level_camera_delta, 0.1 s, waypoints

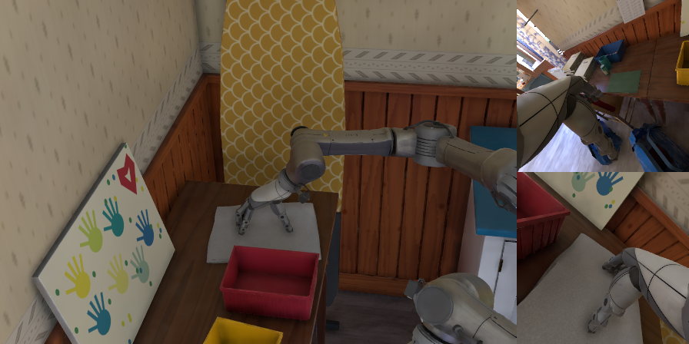R -46 1152 1348, -1 100 0, -99 -1 11, 104, tips 9 -10 133, 25 112 135, 6 113 135, -11 113 131. L 145 928 629, 0 100 0, 84 0 54, 104, tips 9 10 133, 25 -112 135, 6 -113 135, -11 -113 131. Camera 1169, -3 58 81, 100 6 0

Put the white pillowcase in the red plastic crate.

R500504500499500499500t500500500i500500500m500500501r500500500 L498501500
